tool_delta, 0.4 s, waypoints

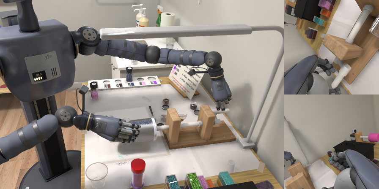R -26 572 653, 68 51 53, 70 -21 -68, 61, tips 15 9 125, 21 84 125, 4 85 125, -13 85 122, -28 87 109. L 386 650 913, 36 86 35, -7 -35 93, 38, tips 15 -21 125, 23 -74 126, 6 -73 125, -10 -40 66, -21 -39 60. Base. Camera 811, 2 56 83, 100 -3 0

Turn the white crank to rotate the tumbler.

R500500500500500500499t500500500i500500500m500501500r500500500l500500500 L486471513472493502499t500500500i500499499m500500500r500500500l501500500 B500500500
